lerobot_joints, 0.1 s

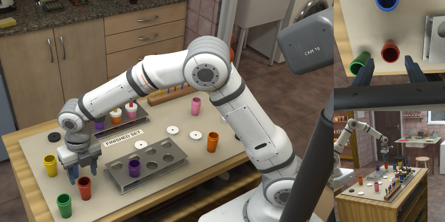R joints -50 32 96 0 53 47, 420 428 1013, 0 0 -100, 5 -100 0, 57. Torso joints 539. Base. Camera -305 631 1815, 66 -44 -61, -53 -85 5
{"j1.pos": -49.9, "j2.pos": 31.6, "j3.pos": 95.5, "j4.pos": 0.2, "j5.pos": 52.9, "j6.pos": 47.1, "grip.pos": 52, "t1.pos": 539.1, "forward.pos": 0.0, "left.pos": 0.0, "turn_left.pos": 0.0}

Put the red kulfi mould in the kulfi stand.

{"j1.pos": -50.1, "j2.pos": 31.7, "j3.pos": 96.0, "j4.pos": -0.1, "j5.pos": 51.7, "j6.pos": 47.5, "grip.pos": 52, "t1.pos": 539.2, "forward.pos": -0.1, "left.pos": 0.0, "turn_left.pos": 0.0}
